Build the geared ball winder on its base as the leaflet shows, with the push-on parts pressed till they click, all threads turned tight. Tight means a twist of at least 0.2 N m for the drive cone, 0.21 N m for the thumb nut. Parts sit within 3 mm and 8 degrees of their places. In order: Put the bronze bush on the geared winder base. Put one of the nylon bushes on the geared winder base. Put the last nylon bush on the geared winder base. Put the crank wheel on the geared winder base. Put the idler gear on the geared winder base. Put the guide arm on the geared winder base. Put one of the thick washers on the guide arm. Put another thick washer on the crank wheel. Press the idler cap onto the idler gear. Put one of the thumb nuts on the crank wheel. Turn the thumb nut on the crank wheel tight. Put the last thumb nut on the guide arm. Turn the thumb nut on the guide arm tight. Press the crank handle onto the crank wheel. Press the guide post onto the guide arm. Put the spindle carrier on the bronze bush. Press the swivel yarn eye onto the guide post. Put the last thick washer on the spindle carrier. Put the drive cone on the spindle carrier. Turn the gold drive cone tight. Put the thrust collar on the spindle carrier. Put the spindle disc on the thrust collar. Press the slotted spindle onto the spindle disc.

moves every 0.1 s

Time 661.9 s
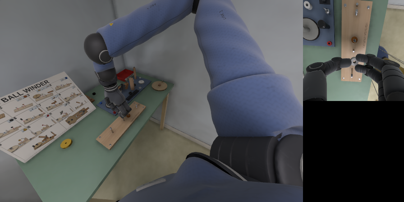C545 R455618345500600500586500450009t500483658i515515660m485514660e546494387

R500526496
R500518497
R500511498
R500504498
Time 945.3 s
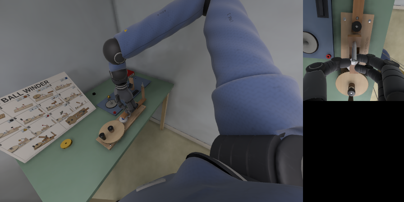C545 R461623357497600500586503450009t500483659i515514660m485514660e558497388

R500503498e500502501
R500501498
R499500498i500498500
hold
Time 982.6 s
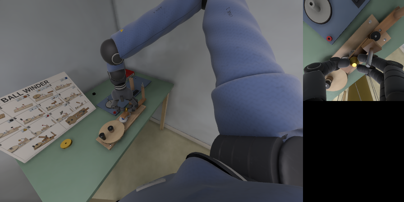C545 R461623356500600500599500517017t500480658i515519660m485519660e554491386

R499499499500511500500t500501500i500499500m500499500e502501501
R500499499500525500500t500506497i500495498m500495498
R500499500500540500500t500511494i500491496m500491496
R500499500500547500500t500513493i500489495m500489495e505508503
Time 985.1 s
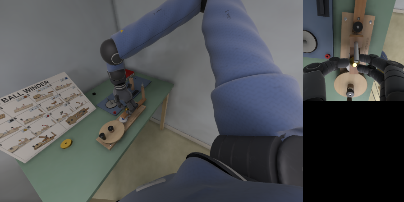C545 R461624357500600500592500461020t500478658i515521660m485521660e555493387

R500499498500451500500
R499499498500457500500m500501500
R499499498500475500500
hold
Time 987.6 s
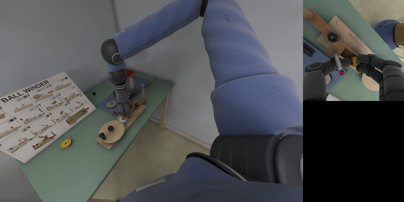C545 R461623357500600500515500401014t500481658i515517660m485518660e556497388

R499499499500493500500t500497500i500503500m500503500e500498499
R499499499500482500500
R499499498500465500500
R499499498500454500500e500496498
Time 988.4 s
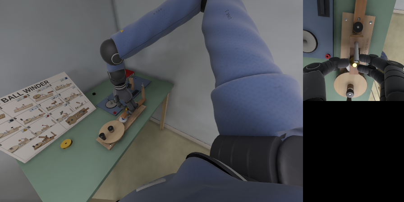C545 R460624357500600500592500461021t500478658i515521660m485521660e554493387

R500500498500451500500
R500498498500457501500
R500498498500475501500
Re501499499
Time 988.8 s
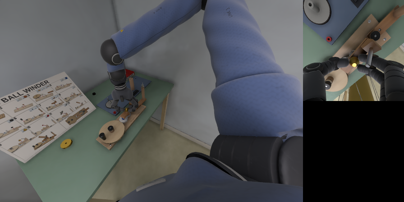C545 R461624356500600500598500518022t500477659i515521660m485521660e554492386

hold
hold
R499499499500501500500t500505500i500495500m500495500
R499499499500502500500t500504498i500497499m500497499
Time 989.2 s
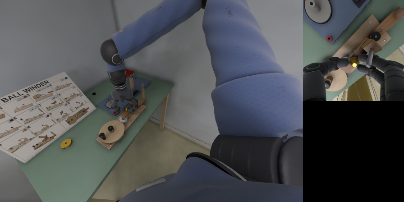C545 R461624356500600500598500518021t500477659i515521660m485521660e554491385

R500499499500505500500t500503500i500497500m500497500
R500499499500510499500t500503499i500498499m500497499
R500499499500525499500t500508496i500494497m500494497
R499499499500541499500m500494497e503506503
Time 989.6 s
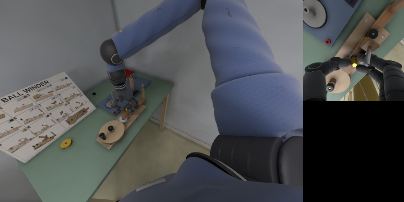C545 R461624357500600500600500499015t500481658i515518659m485518660e554492386

R500499500500548500500m500494497
R500498500501549500500t500507496i500494498m500494497e504507503
R500498499500549499500t500509495i500492497m500492496
R500499499500549499500t500509496m500492497e503508504
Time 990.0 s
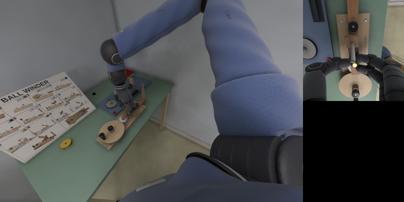C545 R461624357500600500575500434013t500482658i515516659m485517659e555494387

R500499499500549499500i500494497
R500498499500549499500t500507497i500495498m500493498e504506503
R500498499500536500500m500494498
R499499499500517500500t500506497i500496498
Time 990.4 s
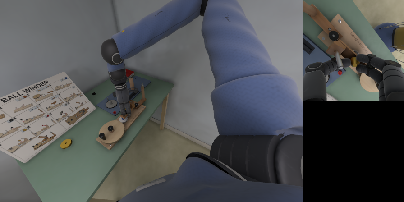C545 R461624357500600500519500402013t500482658i515516660m485517660e556497388

R499499499t500505497i500496498m500495497
Rt500504498i500497499m500496498
hold
Rt500502499i500498499m500498499
R499499499501499500500t500500499i500500499m500499500
R499499499501496500500t500498500i500501500m500501500
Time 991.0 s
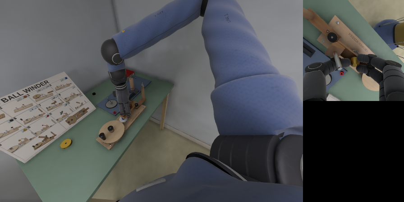C545 R461624357500600500516500401015t500481658i515518660m485518660e556497388

R499499499500493500500t500497500i500503500m500503500
R499499498500481500500
R499499498500465500500e499496498
R499499498500454500500t500499500i500501500
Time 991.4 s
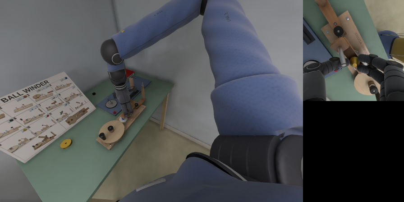C545 R461624357500600500551500414020t500478658i515520660m485521660e555496388

R499498498500451500500i500501500e499495498
R499498498500451501500
R499498498500452501500e500495497
R500499497501452501500
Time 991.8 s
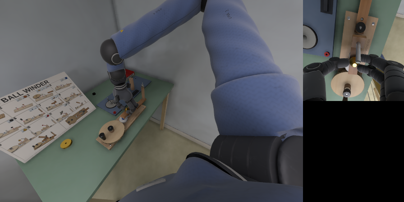C545 R460623357500600500595500469021t500478658i515521660m485521660e554493386

R500499497501451501500e499495497
R500499498500457500500
R499499498500475500500
hold
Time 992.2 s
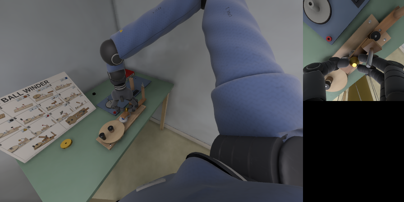C545 R461624356500600500599500517021t500478658i515521660m485521660e554491386

hold
R500498499500501500500t500502500i500498500m500498500
R500498499500502500500i500499500m500499500
R500499499500505500500t500506498i500495498m500495498
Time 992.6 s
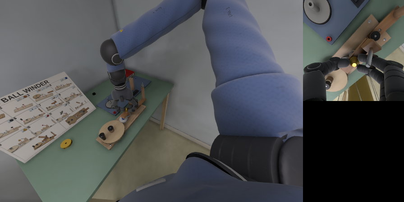C545 R461624356500600500599500516018t500479658i515520660m485520660e554491386

R499499499500510500500t500511495i500491496m500491496
R499499499500525500500t500515492i500488494m500488494e503504502
R500499500500540499500i500490495
R500498500500548499500t500513493m500490495e503506503
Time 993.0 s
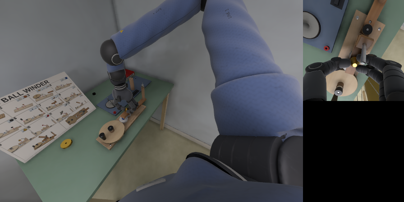C545 R460624357500600500596500473012t500482657i515517659m485517659e554492386

R500498500500549499500t500511494i500492496m500491496
R501498500500549500500t500510495i500492497m500492497e505506502
R501498500500549500500t500508496i500493497m500493497
R501498499500549499500t500507497i500494498
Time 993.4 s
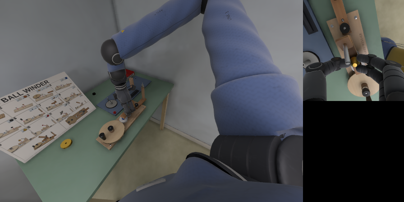C545 R461624357500600500561500421012t500482658i515517659m485517659e555495387

R501498499500548499500t500506497i500495498m500494498e504509504
R501498499500536499500i500496498m500495498
R500498499500517500500t500505497
Rt500505498i500496498m500496498
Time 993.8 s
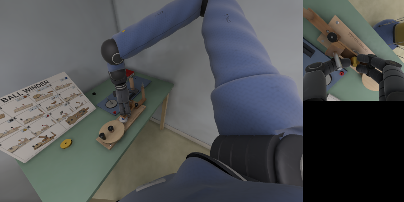C545 R461624357500600500515500401013t500482658i515517659m485517660e556497388

Rt500504498i500497498
hold
Rt500502499i500498499m500498499
R500499498500498500500t500499500i500499500m500499500
R499499498500496500500t500498500i500501500m500501500
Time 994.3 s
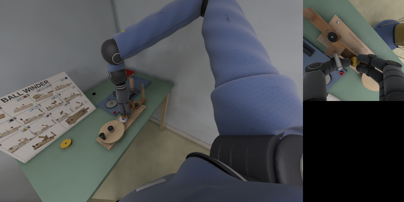C545 R461624357500600500517500401015t500481658i515518660m485518660e556497388

R499499499500493500500t500497500i500503500m500503500
R499499499500482500500e500498499
R499499498500465500500
R499499498501454500500i500501500e498495498
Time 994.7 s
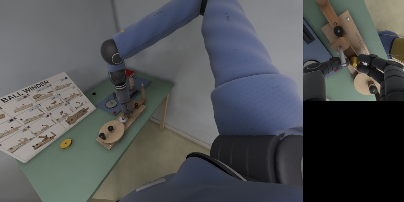C545 R461624357500600500552500414020t500478658i515520660m485521660e555496388

R499498498501452501500t500499500
R499498498500452501500e500495497
R499499498500451500500
R499499497500451500500
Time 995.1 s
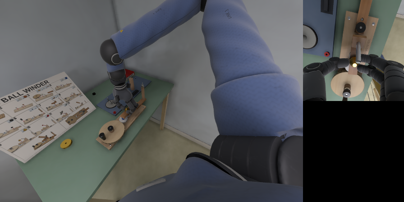C545 R460624357500600500595500470021t500478658i515521660m485521660e554493386

R500499497500451501500e500495497
R500498498500457501500
R500498498501475501500
hold
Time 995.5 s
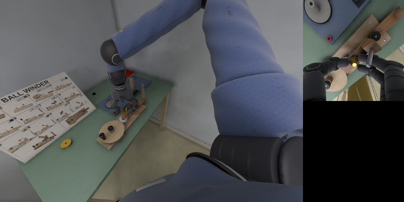C545 R461624356500600500598500519021t500478658i515521660m485521660e554491385

hold
hold
hold
R499499498500501499500t500504500i500496500m500495500
R499499498500502499500t500504499i500497499m500497499
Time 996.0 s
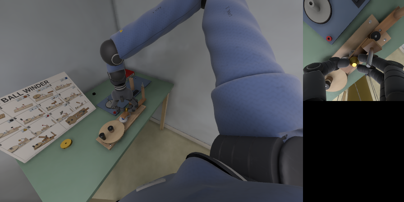C545 R460624356500600500598500518018t500479658i515519660m485519660e553491385

R499499499500505500500t500503500i500497500m500497500
R500498499500510500500t500503499i500497499m500498499
R500498499500525500500t500508496i500493497m500493497
R499499500500540500500t500510495i500492496m500492496e504507503
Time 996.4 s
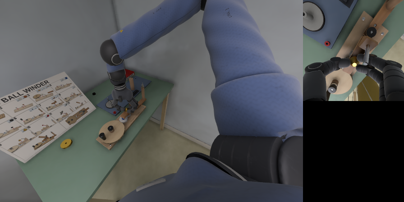C545 R461624356500600500600500499015t500481658i515518660m485518660e554492386

R499499500500547500500t500508495i500494496m500493496
R500498500500549499500t500510496i500492497m500492497e505507504
R500499500500549499500t500510495
R500499500500549499500t500509496m500493497e503507503
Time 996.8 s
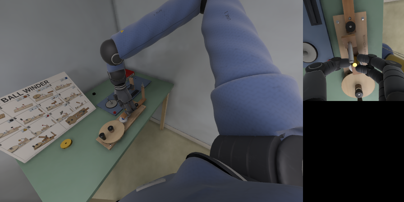C545 R461624357500600500569500428012t500482658i515517659m485516659e555494387

R501499500500549499500t500507496i500493497m500494497
R501499500500549499500t500506497i500494498m500495498e504506503
R501499499500536500500t500505497i500495498m500496498
R500499499500517500500
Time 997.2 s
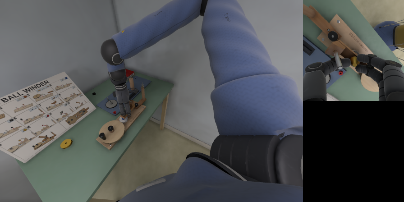C545 R461624357500600500517500401013t500482658i515517660m485516660e556496388

Rt500504498i500496498m500497498
Rt500503499i500497499m500497499
Rt500502499m500498499
hold
Rt500502499i500498499m500498499
R500499499500499500500t500501500i500499500m500499500
R500499499500498500500t500499500i500501500m500501500
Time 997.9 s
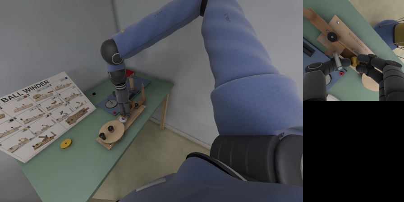C545 R461624357500600500516500401014t500481658i515518660m485517660e556497388

R500499498500495500500t500498500i500502500m500502500
R499499498500489500500t500497500i500503500m500503500
R499499498500473500500
R499499498500459501500e500496498
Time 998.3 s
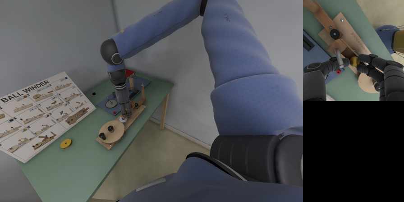C545 R461624357500600500536500407019t500478658i515521660m485520660e555496388

R499499498500453501500m500501500
R499498498501451501500
R499498498501451501500t500499500m500501500e499495497
R499499498500451500500
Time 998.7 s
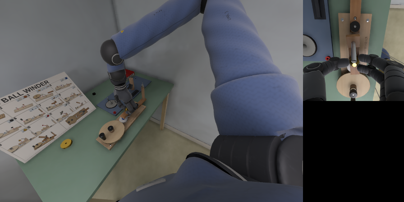C545 R461624357500600500588500453021t500478658i515521660m485521660e555494387

R499499497500452500500
R499499497500452501500e501497498
R500498498500466501500
R500498498500485500500
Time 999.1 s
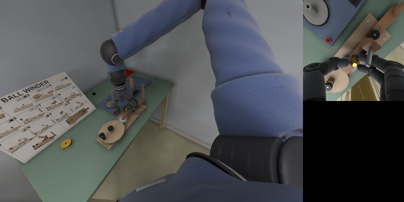C545 R460624356500600500599500515022t500477658i515521660m485521660e554491386

hold
hold
hold
hold
Rt500505501i500495500m500495500
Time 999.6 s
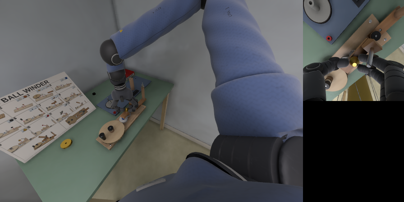C545 R461624356500600500598500518021t500477658i515521660m485521660e554491386

R499499499501502500500t500504499i500497499m500497499
R499499499501505500500t500503500i500497500m500497500
R500499499500510500500t500502498i500497498m500498498
R500499500500525500500t500507496i500493497m500493497e504504502
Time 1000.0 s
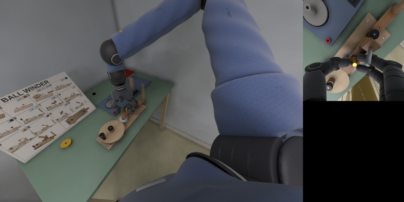C545 R461624356500600500600500506016t500480658i515518660m485518660e554491386

R500499500500540500500t500512493i500490495m500490495
R500499500500547499500e504507504
R500498500500549499500
R500498500500549499500t500510496i500492497m500493497e504507503
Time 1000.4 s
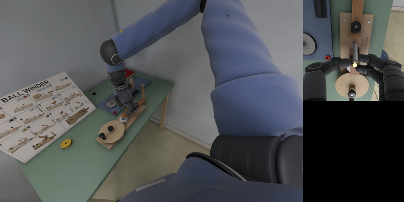C545 R461624357500600500581500441012t500482657i515517659m485516659e554494387

R500498500500549500500t500508496i500493497
R501498499500549500500t500507497i500494498m500494498e505507503
R501499499500549499500t500506497m500495498
R500499499500536499500t500505497i500495498m500496498
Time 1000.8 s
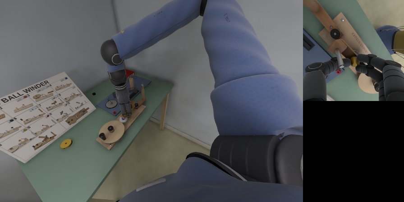C545 R461624357500600500523500403013t500482658i515517660m485516660e555496388

R500499499500517500500t500505498
Rt500504498i500496498m500497499
hold
hold
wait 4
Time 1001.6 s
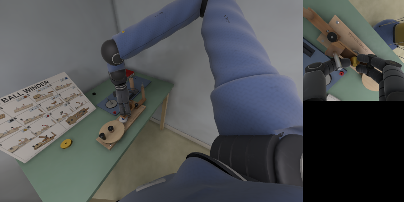C545 R461624357500600500516500401013t500481658i515517660m485517660e556497389

R500500499500499500500t500503499i500497499m500498499
R500500499500498500500t500501500i500499500m500499500
R499499499500495500500t500499500i500501500m500501500
R499500499500490500500t500498500i500502500m500502500
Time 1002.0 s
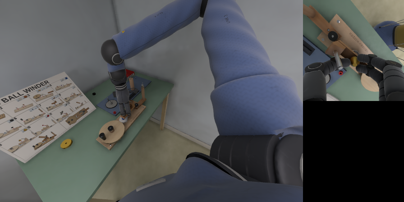C545 R461624357500600500519500402015t500481658i515518660m485517660e556498389

R499500498500475500500t500497500i500503500m500503500e499497498
R499499498501460500500
R499498498501453501500m500502500e499494497
R499498498500452501500
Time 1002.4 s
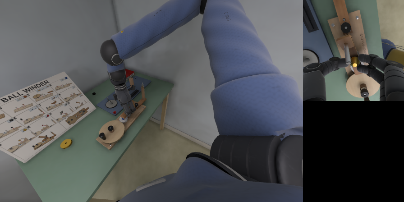C545 R461624357500600500571500430020t500478658i515521660m485520660e555495387

R499499498500451500500
R500499498500451500500e499495497
R500499498500451501500
R500498497500452501500e501495497
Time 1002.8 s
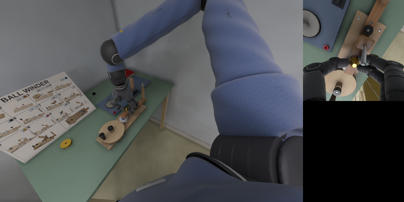C545 R461624357500600500600500494021t500478658i515521660m485521660e554492386

R500498497500464501500
R499499498500483500500
hold
hold
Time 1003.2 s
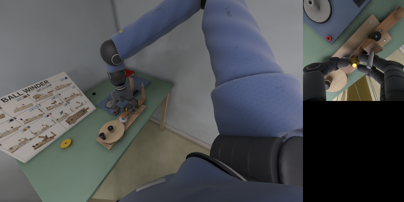C545 R461624356500600500598500518021t500478658i515521660m485521660e553491386

Rt500501500i500499499m500499500
R500498498501501500500t500502500
R500498499501502500500t500507498i500495498m500495498
R499499499500505500500t500501500i500499500m500499500
R499499499500510500500t500506497i500495498m500495498
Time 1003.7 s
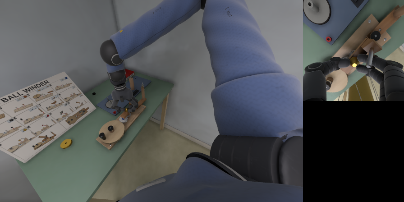C545 R461624356500600500599500516016t500480658i515519659m485519659e553491386

R500499499500525500500t500510494i500492496m500492496
R500499500500541500500t500514492i500490495m500489494e504506503
R500498500500548499500t500512493m500491495
R500498500500549499500t500512494i500491497m500491497
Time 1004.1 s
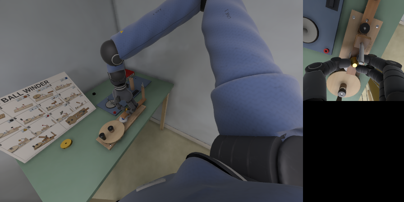C545 R460624357500600500593500464012t500482657i515517658m485517658e554493387

R500498500500549500500t500511495i500492497e506508503
R501498500500549500500t500510495i500493497m500492497
R501498500500549499500t500509496i500493497m500493497e504507503
R501498499500549499500t500508496i500494497m500494497
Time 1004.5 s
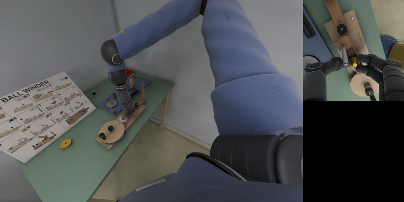C545 R461624357500600500546500411012t500482658i515517659m485517659e555496388

R500498499500537499500t500506497i500495498m500495498
R500499499500517500500e503503501
Rt500505497i500496498m500496498
hold
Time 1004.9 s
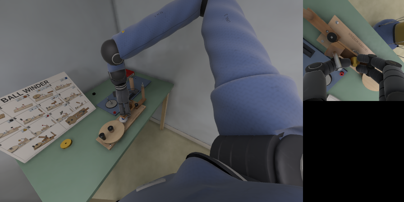C545 R461624357500600500515500401013t500482658i515517659m485517659e556497388

hold
Rt500502499i500498499m500498499
R499498499500499500500t500500501i500499500m500499500
R499498499500496500500t500498500i500501500m500501500
R499499499500493500500t500497500i500503500m500503500
